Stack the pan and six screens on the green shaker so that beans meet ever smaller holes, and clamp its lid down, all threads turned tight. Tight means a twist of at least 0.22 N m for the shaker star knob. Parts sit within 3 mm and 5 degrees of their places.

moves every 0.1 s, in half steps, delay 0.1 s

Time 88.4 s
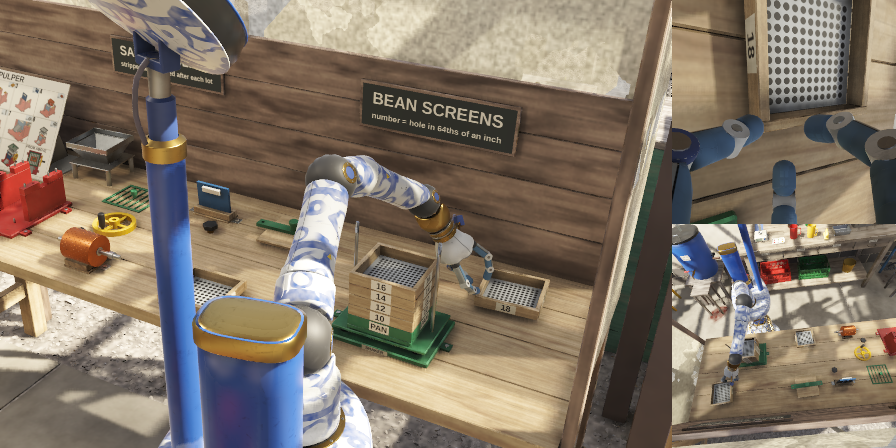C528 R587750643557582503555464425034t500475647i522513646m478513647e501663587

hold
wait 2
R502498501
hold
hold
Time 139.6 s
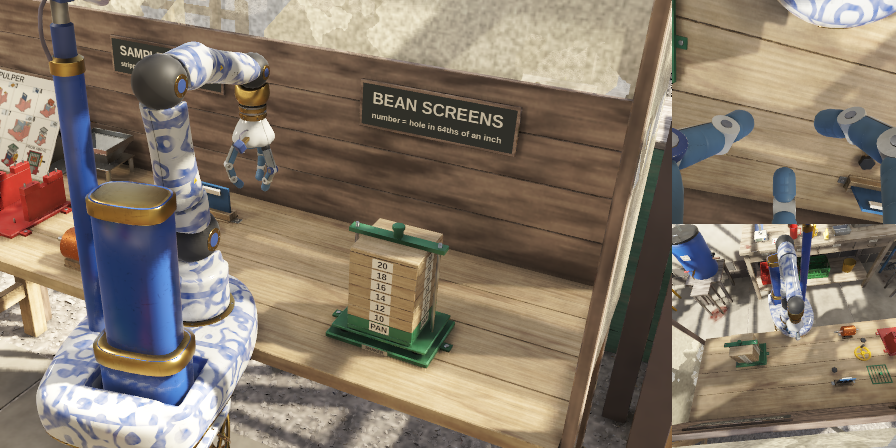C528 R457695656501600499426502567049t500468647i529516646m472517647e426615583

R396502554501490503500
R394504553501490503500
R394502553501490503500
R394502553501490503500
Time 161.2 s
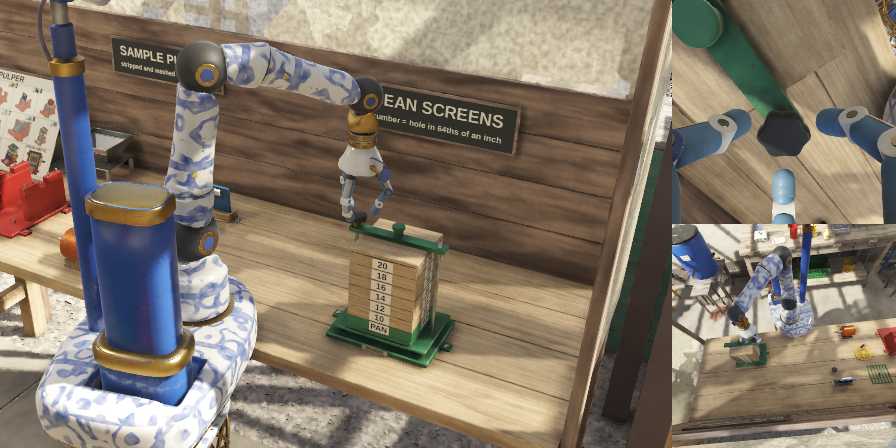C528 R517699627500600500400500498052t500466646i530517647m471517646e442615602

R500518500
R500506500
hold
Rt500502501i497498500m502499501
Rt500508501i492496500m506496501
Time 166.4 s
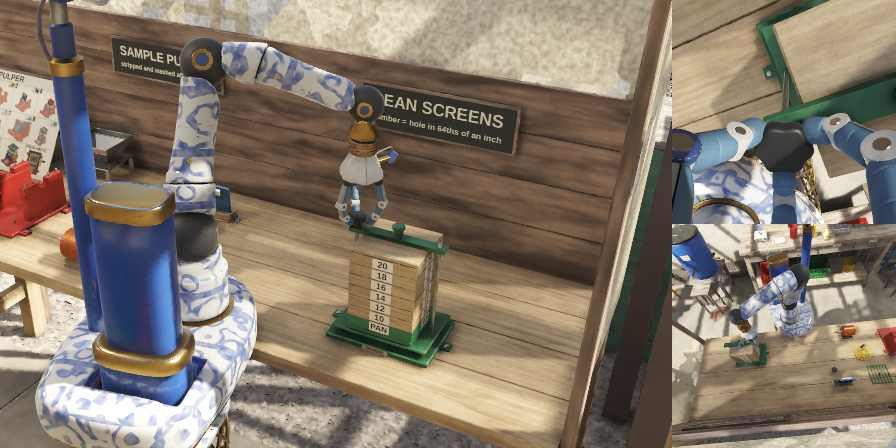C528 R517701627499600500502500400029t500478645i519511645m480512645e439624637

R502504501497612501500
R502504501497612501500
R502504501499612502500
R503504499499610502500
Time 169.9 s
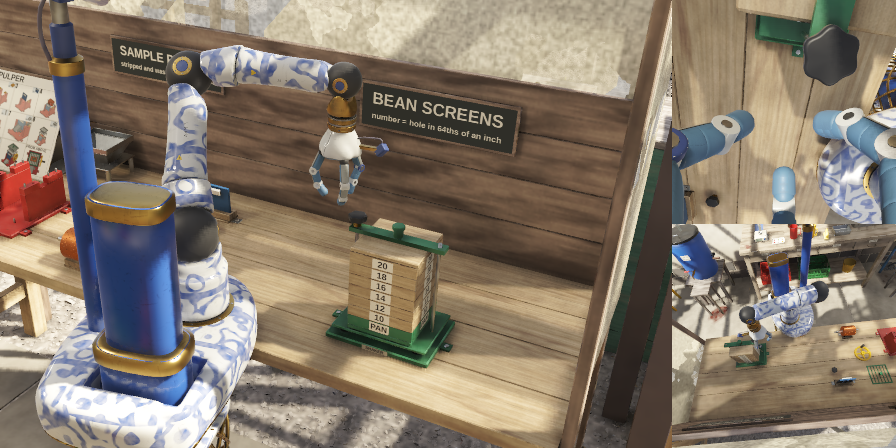C528 R502693643500600500437500422048t500468647i528516647m472516647e422633651

R427506578502412501500
R427514578502412501500
R430522577502414501500
R428528576502412501500
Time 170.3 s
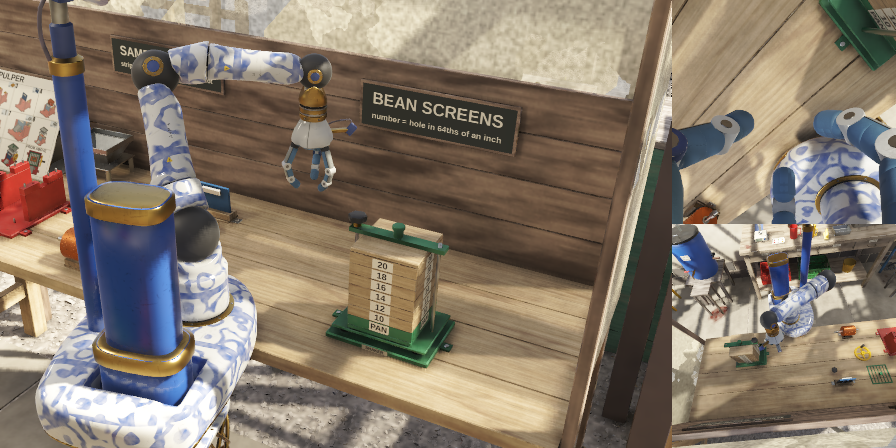C528 R487695660500600500496500400048t500468647i528516647m472516647e408632643

R431536573502412501500
R432542571502414501500
R434550572502414501500
R434554570502414501500
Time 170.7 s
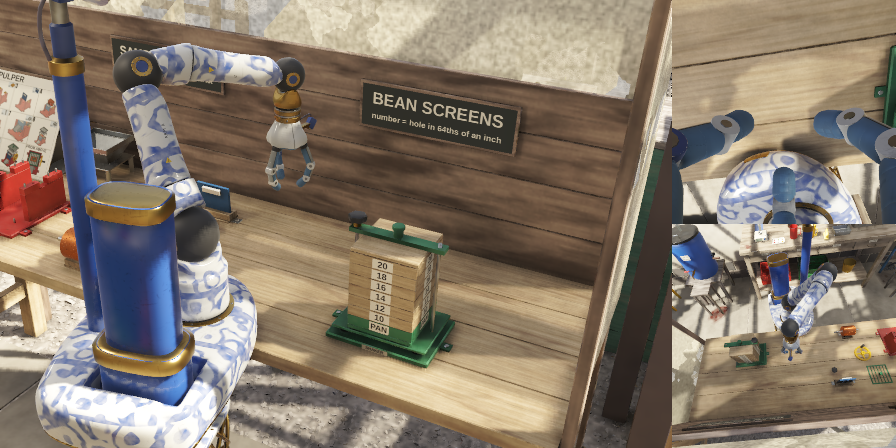C528 R473704675500600499556499417048t500468647i528516647m472516647e403630637

R437558569504414501500
R437560569504414501500
R437560569504416501500
R437560569504416501500
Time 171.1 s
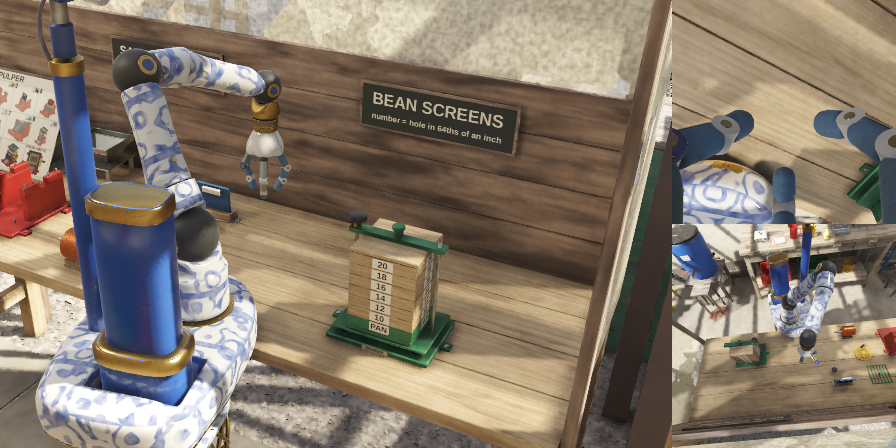C528 R460717690500600499594499466048t500468647i528516647m472516647e404629637

R437560569504414501500
R439560569504414501500e499522533
R439558567504416501500
R439560569502416501500
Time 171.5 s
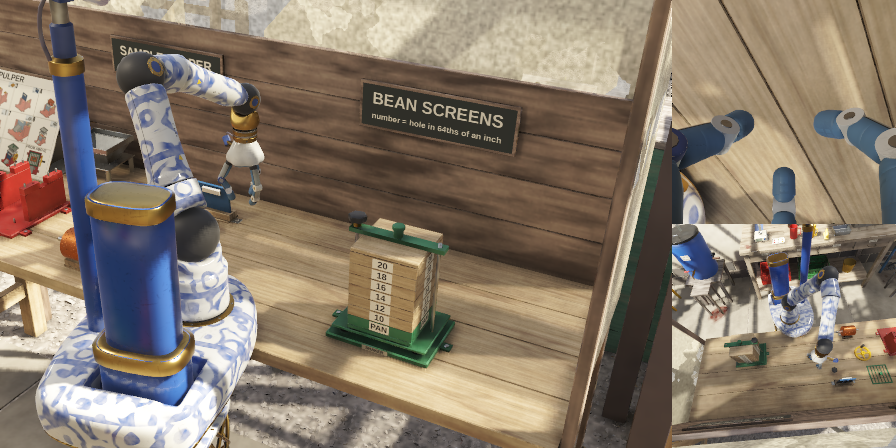C528 R446730704500600499596500528048t500468647i528516647m472516647e404634644

R439560567502416501500
R439562569504416501500
R439560567504418501500
R442558566504420501500e498548546
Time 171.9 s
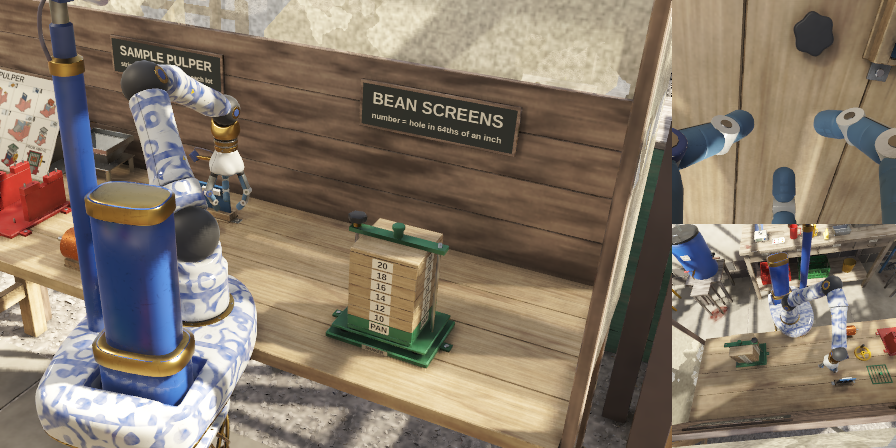C528 R433742718501600499563500578049t500468647i528516647m472516647e404642653

R452550557503430503500e498544540
R465538545501448503500
R480524527502468501500
hold
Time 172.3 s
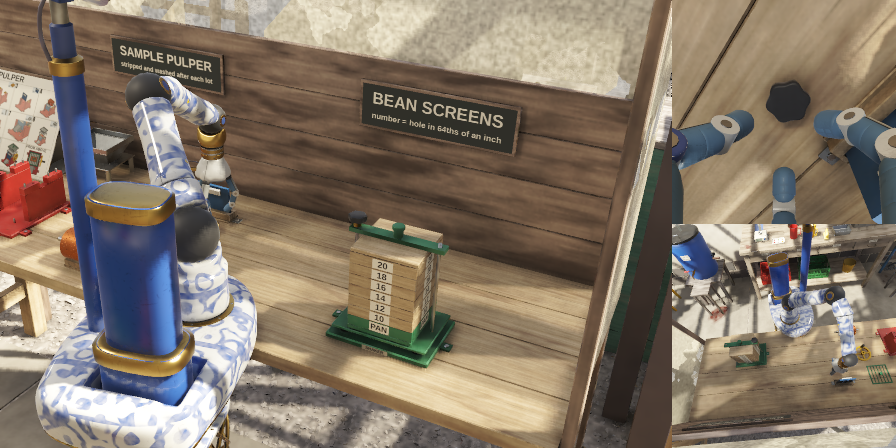C528 R425751728501600499528501596049t500468647i528516647m472516647e403650660

hold
R502498501
hold
R498506499500496500500
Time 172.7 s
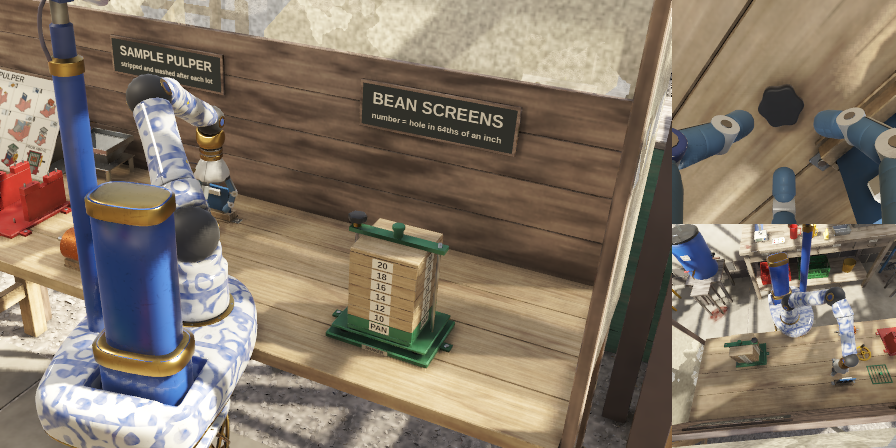C528 R425751728501600500527500596049t500468647i528516647m472516647e403650660

R493528495501484503500
R488550493501476503500
R489556494500482500500
R495546496
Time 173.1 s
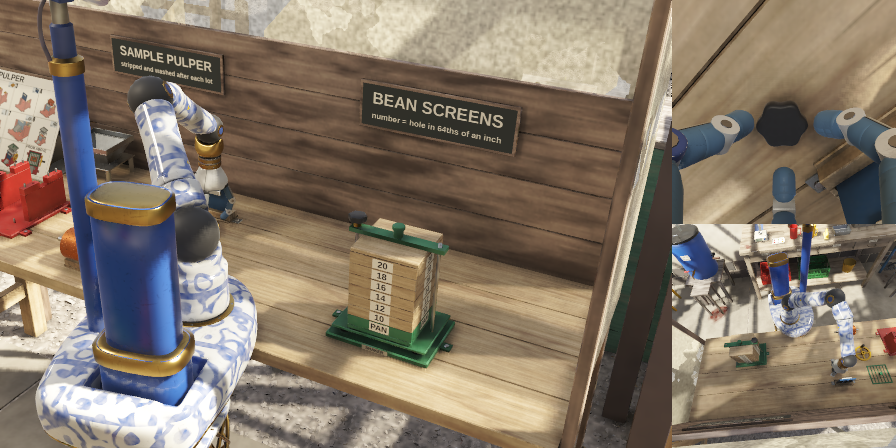C528 R423758728500600500515500599049t500468647i528516647m472516647e404651661

R498526499
R500508500
hold
Rt500503500i497498500m503498500
Rt500509500i492495500m508495500
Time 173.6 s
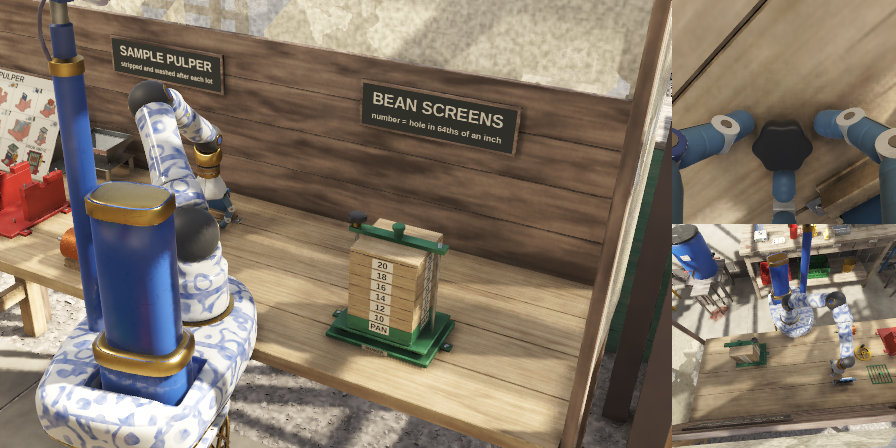C528 R422763727500600500514500599048t500468647i528516647m472516647e403654663

Rt500502499i498499499m502499499
Rt500507498i490494497m510494497
Rt500502500i498498500m503499500
Rt500503501i497498501m503498501
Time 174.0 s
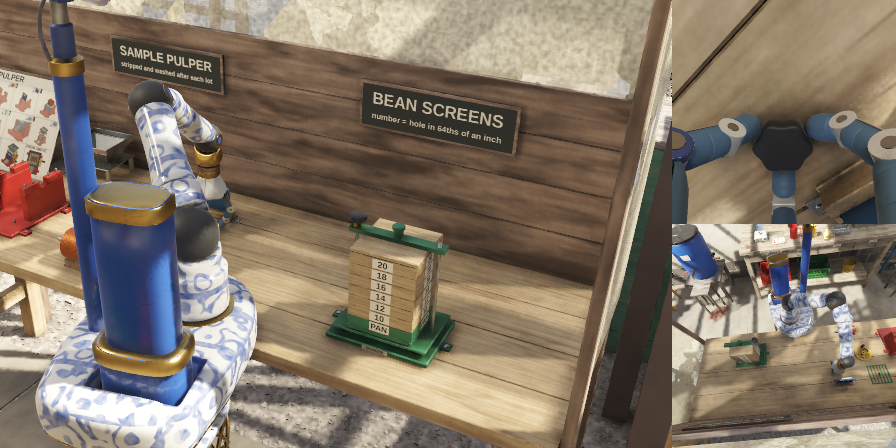C528 R422763727500600500514500599037t500473646i522513646m477513646e403654663

Rt500502500i496498499m504498499
Rt500510495i485492492m514491492
Rt500518491i476486485m523486485
Rt500519491i476486485m524486485
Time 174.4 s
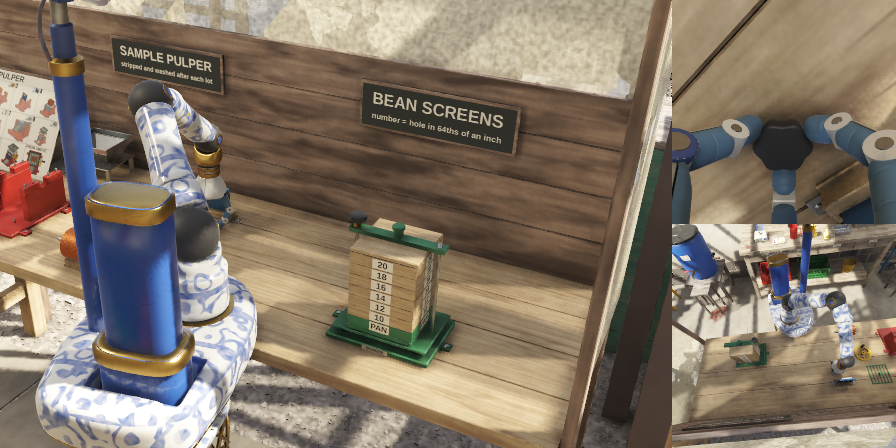C528 R422763727500600500514500599030t500475646i519511645m480511646e403654663

Ri477487486m523488486
hold
R500498500
R500488500
R500478500
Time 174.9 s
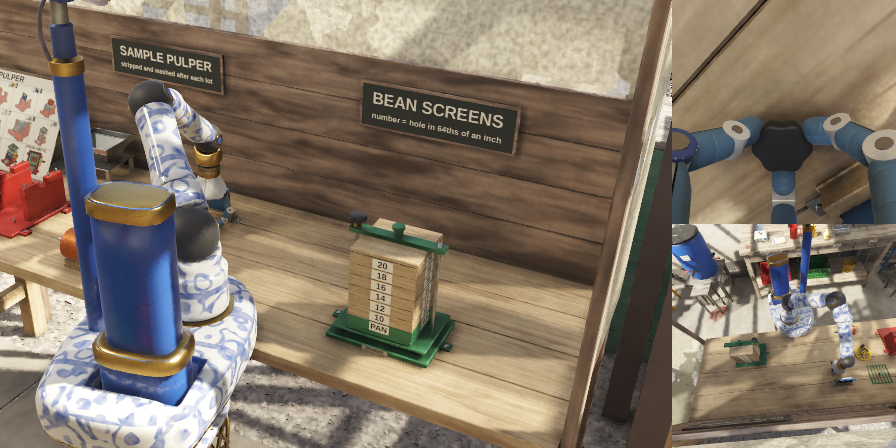C528 R422763727500600500514500599029t500476645i519511645m481511645e403653663

R501464498
R500456500
R500458500
R500464500
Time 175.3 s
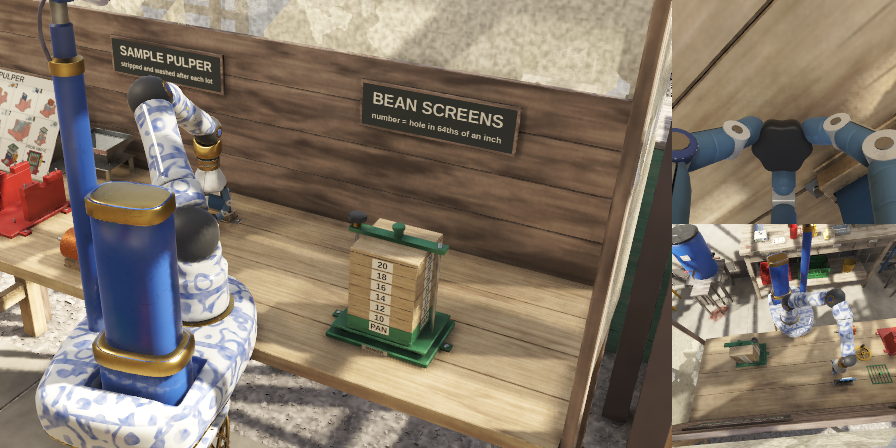C528 R422756727500600500514500599029t500476645i519511645m481511645e404650661

R500480500
R500492500
hold
hold
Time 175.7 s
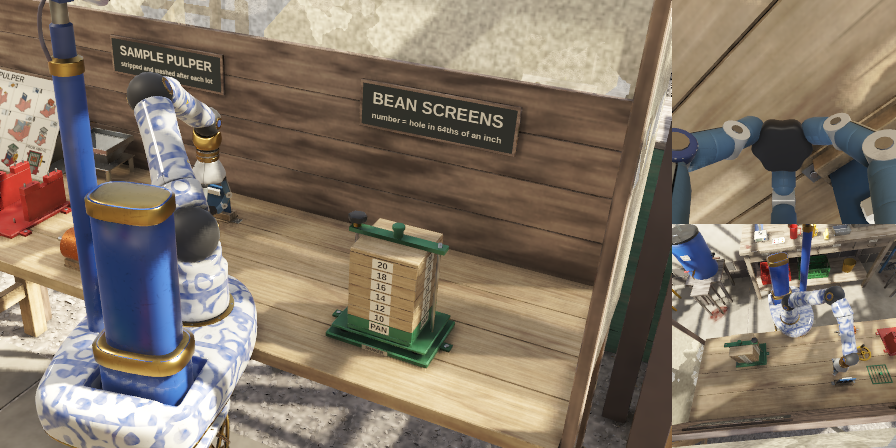C528 R422752727500600500514500599029t500476645i519511645m481511645e404648659

R521488482
R543476464e513468477
R562464446e520454467
R569460438e529448461
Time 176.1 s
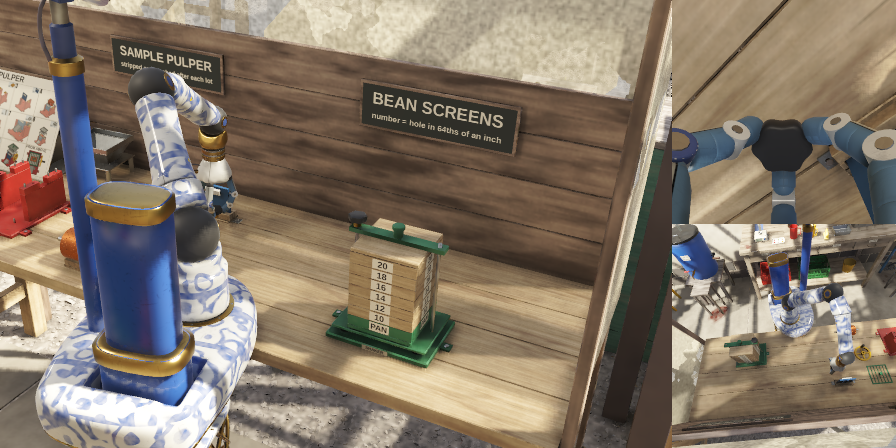C528 R430747721500600500514500599029t500476645i519511645m481511645e407642655

R575456434e534446459
R579456433500500500500e537450456
R579456433e537454456
R579454433e538458454
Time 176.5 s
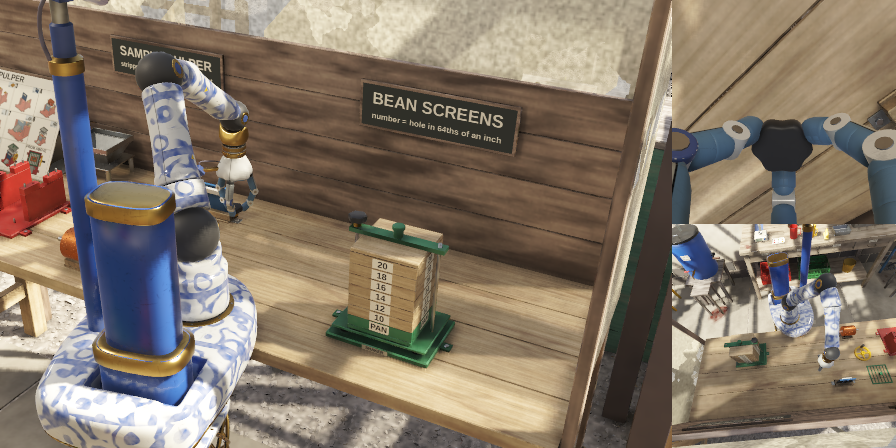C528 R444740709500600501514499599029t500476645i519511645m481511645e412634648

R577454434e538462454
R578456432e538466454
R578456432e538468454
R579456433e537470452
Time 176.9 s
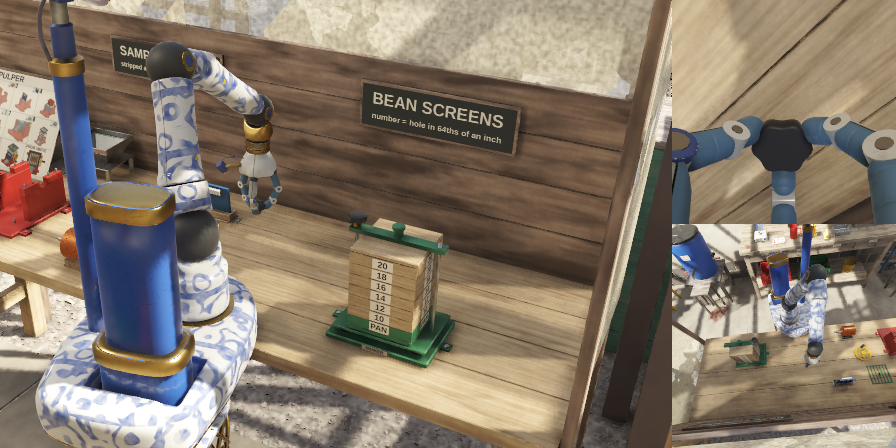C528 R462729693499600501514499599029t500476645i519511645m481511645e422623635

R579456433e536474453
R579454433e534478453
R579454435e533480455
R579456435e531484456
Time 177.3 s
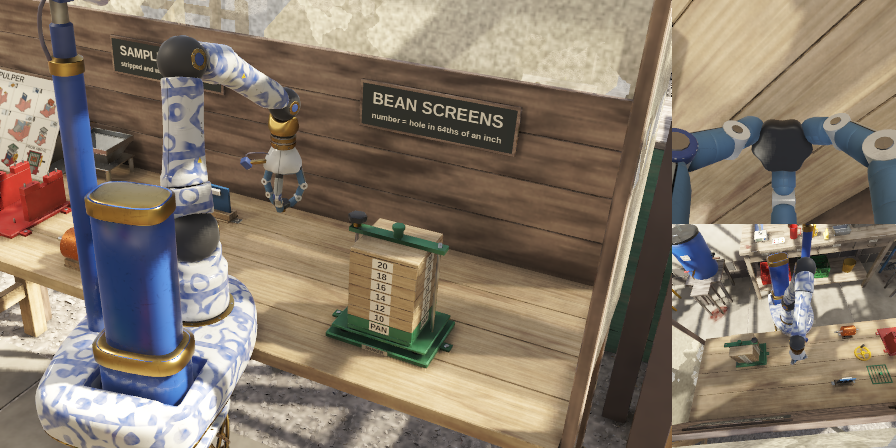C528 R476721680499600501515500599029t500476645i519511645m481511645e428619628

R579456433e529488460
R578456432500498500500e526490465
R579454435
R579454435
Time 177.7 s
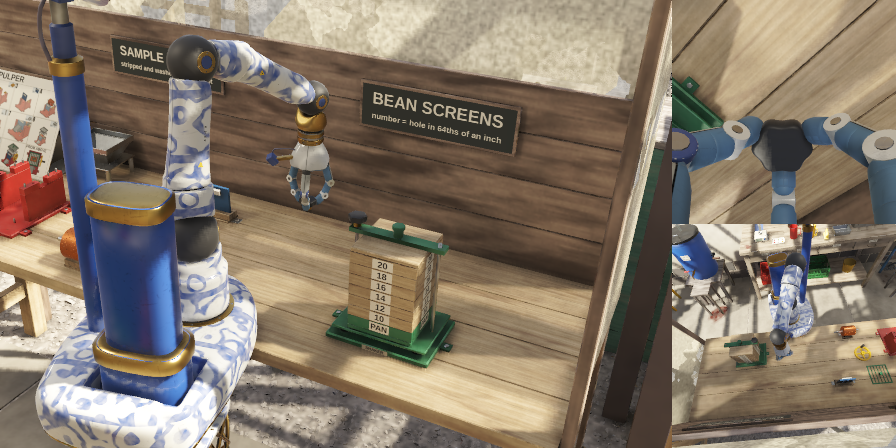C528 R492712666499600501514499599029t500476645i519511645m481511645e435617619

R579456433t500519491i478487487m522487487
R576456436
R577456434
R577456434
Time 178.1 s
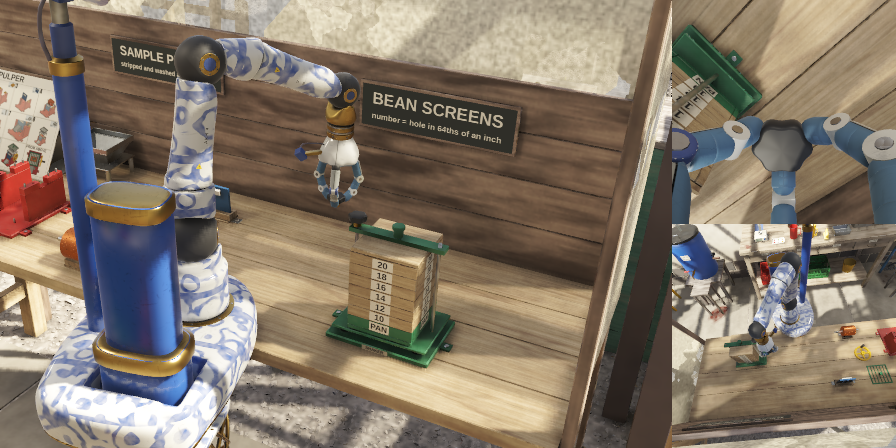C528 R510701650499600500514500599029t500476645i519511645m481511645e440616616

R579458435
R579458435501500498500
R579458435
R577460434
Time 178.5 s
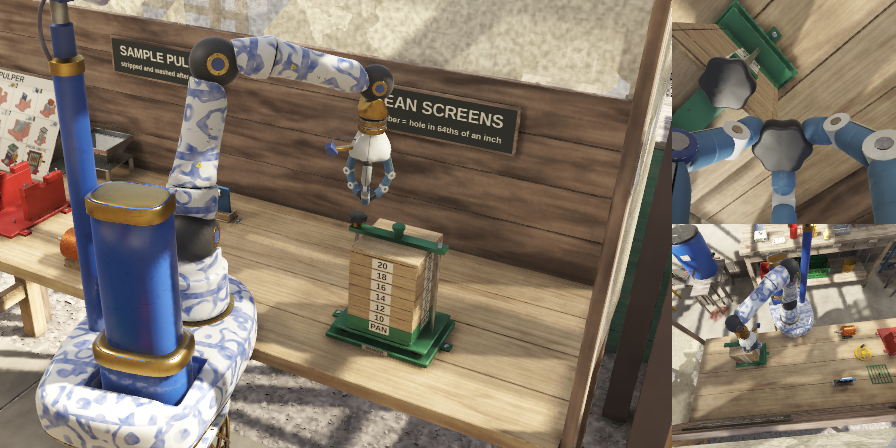C528 R524693638499600501514499599029t500476645i519511645m481511645e445618620

R582470432
R583480430
R583490428e579534518
R583500428e584538509
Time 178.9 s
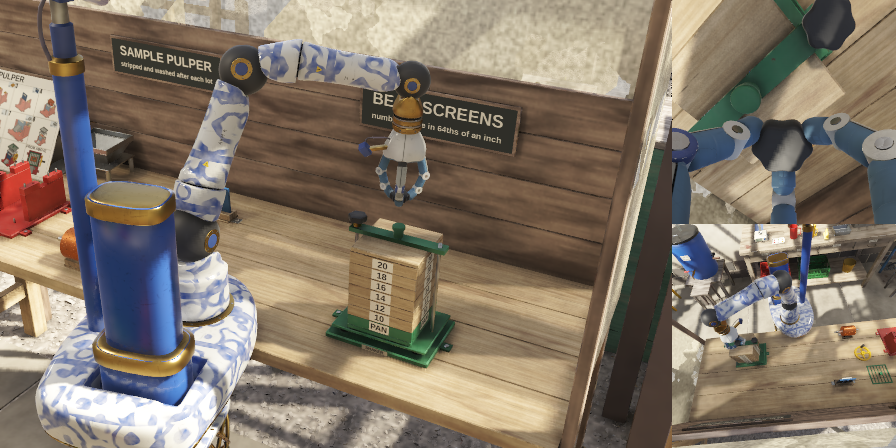C528 R543688622498600500514500599029t500476645i519511645m481511645e462625626

R583512430e584540496
R577518434501502496500e579540486
R560518447
R543514464
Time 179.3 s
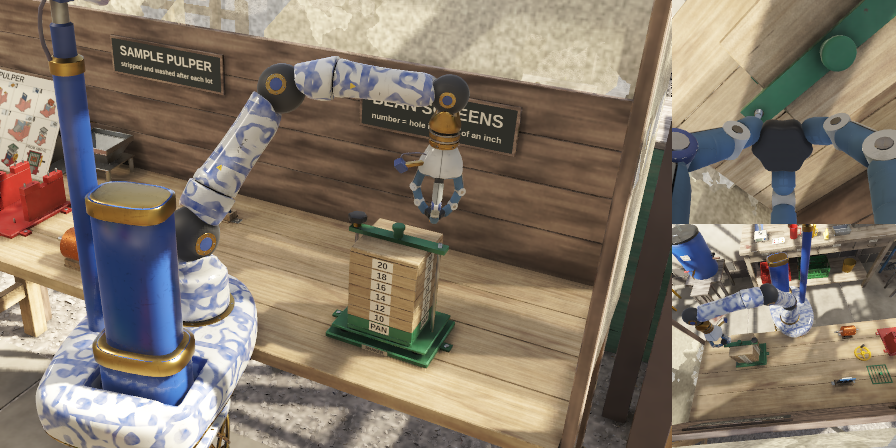C528 R558691608499600500514500599029t500476645i519511645m481511645e479633624

R521506482
R506502494
hold
hold
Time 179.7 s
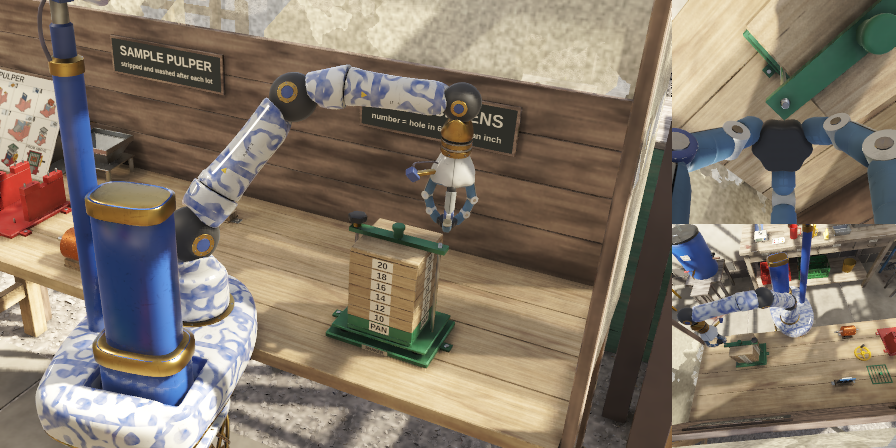C528 R561692606500600500514500599029t500476645i519511645m481511645e482635623

R489520500
R481538500498500499500
R485536501
R496524501
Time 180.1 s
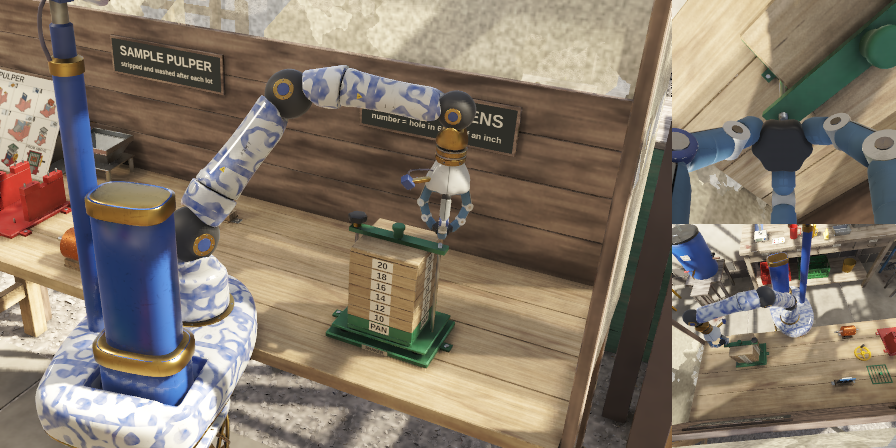C528 R558697606500600500514500599029t500476645i519511645m481511645e479633624

R502514501
R504508501
R504506501
R504506501
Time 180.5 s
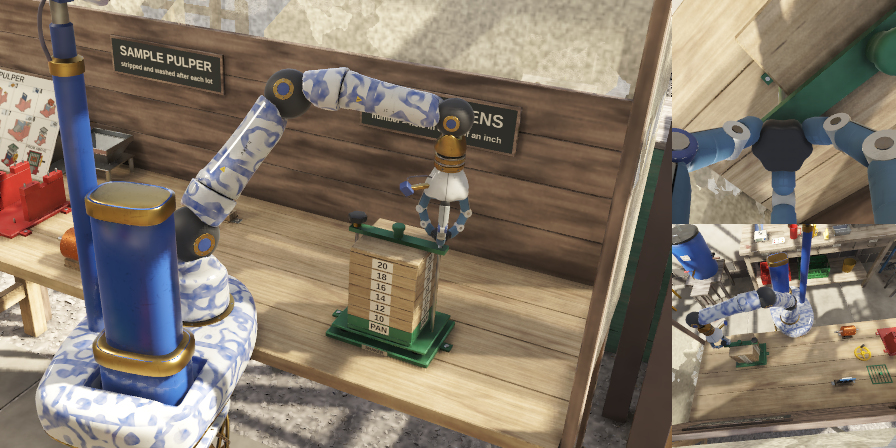C528 R559700606500600500514500599029t500476645i519511645m481511645e480634625

R504506501
R504506501
R504506501
hold
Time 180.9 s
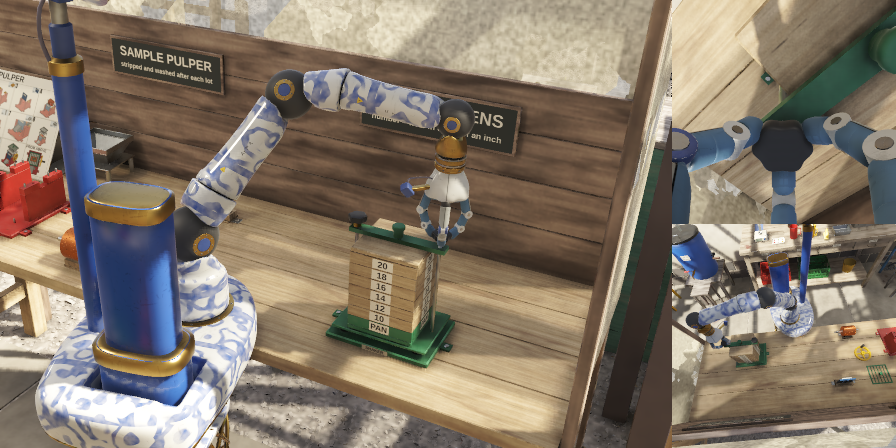C528 R559700606500600500514500599029t500476645i519511645m481511645e481634625

hold
R504508501501508498500
R504510499501522498500
R504508499502534501500
R502502501502538501500i476488486m520486488
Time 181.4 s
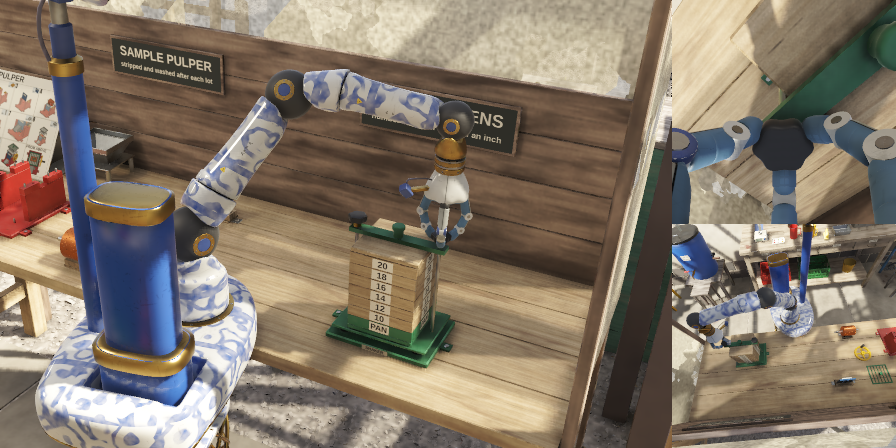C528 R559701606500600500524500597029t500476645i521510645m482511645e481635625

R501502503500540500500
R502502505500540500500
R504504506500538500500
R505504504500538500500
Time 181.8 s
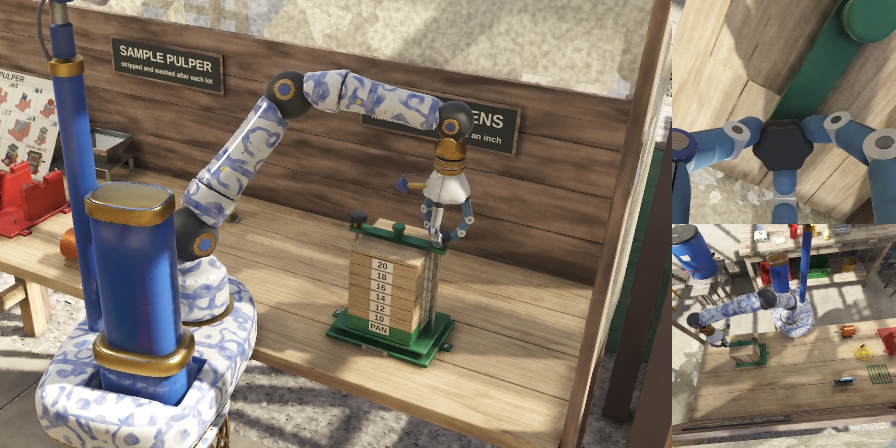C528 R559701606500600500547500588029t500476645i520510645m482511645e481635627

R504504501500556500500
R504504501502586501500
R504504501501606503500
R506504502499614502500
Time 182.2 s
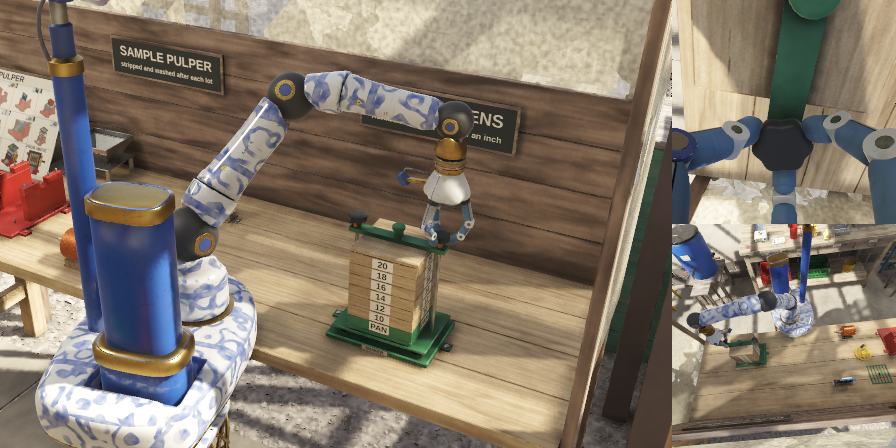C528 R559701606501600500579500562029t500476645i520510645m482511645e481637629

R506504502499616502500i476489487m520487488
R504504501500618500500
R504504501500614500500
R504504501499616502500
